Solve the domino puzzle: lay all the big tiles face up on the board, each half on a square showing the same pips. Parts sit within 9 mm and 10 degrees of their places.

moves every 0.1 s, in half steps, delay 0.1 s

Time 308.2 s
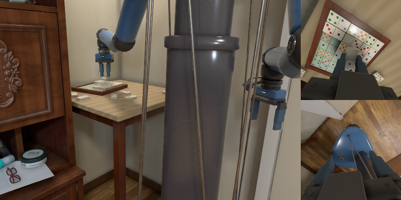C515 R601575443500600500536500407094e580504367 L430560582501600500598499481028e467507512

L447518451500534500500
L468510472500522500500
L487506487
hold
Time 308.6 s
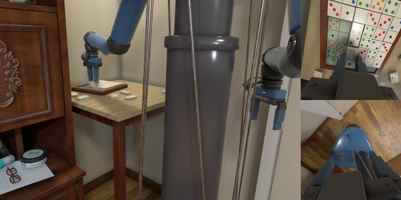C515 R601575443500600500536500407094e580504367 L418564571501600500590499456028e463509506

L500500500
hold
hold
L500504500500502500500
L500510502
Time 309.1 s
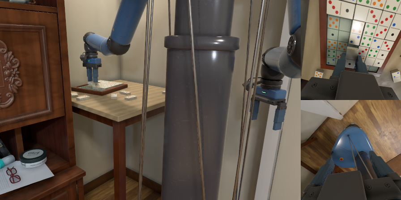C515 R601575443500600500536500407094e580504367 L417564571501600500589500455028e463509505

L500516502
L502518500
L502514500
L504510500
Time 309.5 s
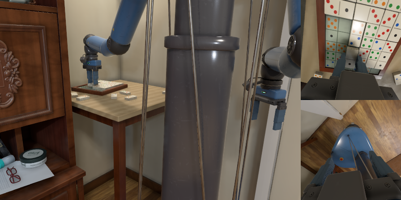C515 R601575443500600500536500407094e580504367 L418568571501600500589499454028e463509505

L504504502
L504500502500500500510
L502498502500500500506
L502500500
